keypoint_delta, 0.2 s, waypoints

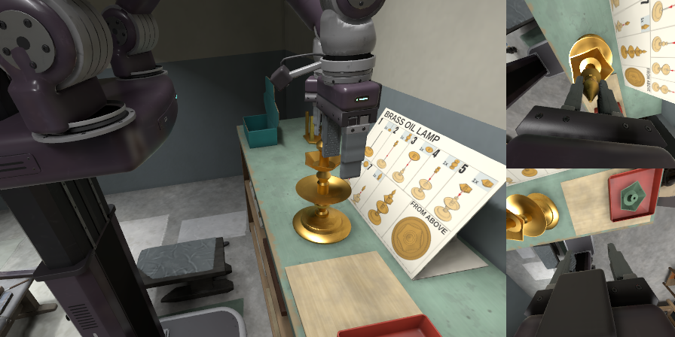R 120 207 383, 1 100 0, 14 0 -99, 62. L 156 253 623, 0 100 0, 93 0 -38, 29. Base. Camera 553, -4 49 87, 100 8 0

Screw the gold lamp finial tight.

R500500500500500500500500500 L499500500470500503535500496 B500500500
